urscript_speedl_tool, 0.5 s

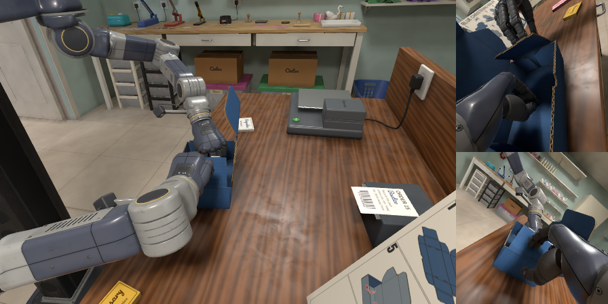R -95 363 441, 4 84 54, 7 -54 84, 45, tips 15 17 124, 23 76 125, 6 78 125, -10 40 65, -21 39 59. L -73 433 574, 6 99 -15, -39 16 91, 0, tips 14 -47 122, 21 -48 124, 5 -47 123, -10 -43 56, -22 -42 51. Base. Camera 448, -2 54 84, 100 4 0

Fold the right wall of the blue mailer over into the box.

speedl(in_tool([0.000, 0.022, 0.031, 0.15, -0.01, 0.00]), a=5) # right
rq_move(106) # right
set_thumb([0.000, 0.000, 0.000]) # right
set_index([0.000, 0.007, 0.000]) # right
set_middle([0.002, 0.003, 0.002]) # right
set_ring([0.000, 0.000, 0.000]) # right
set_little([0.000, 0.000, 0.000]) # right
speedl(in_tool([0.000, 0.000, 0.000, 0.00, 0.00, 0.00]), a=5) # left
rq_move(255) # left
set_thumb([0.000, 0.000, 0.000]) # left
set_index([0.000, 0.000, 0.000]) # left
set_middle([0.000, 0.000, 0.000]) # left
set_ring([0.000, 0.000, 0.000]) # left
set_little([0.000, 0.000, 0.000]) # left
set_base([0.000, 0.000, 0.000])
